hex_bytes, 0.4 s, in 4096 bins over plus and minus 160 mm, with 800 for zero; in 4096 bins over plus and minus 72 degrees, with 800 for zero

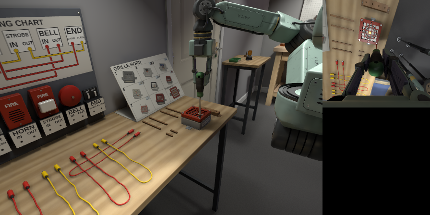R 144 215 681, 0 100 -1, 89 0 -47, 31. Base. Camera 449, -3 44 90, 100 6 0

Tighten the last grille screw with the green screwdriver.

7FB8007CD7FD7FD6EED15800800800
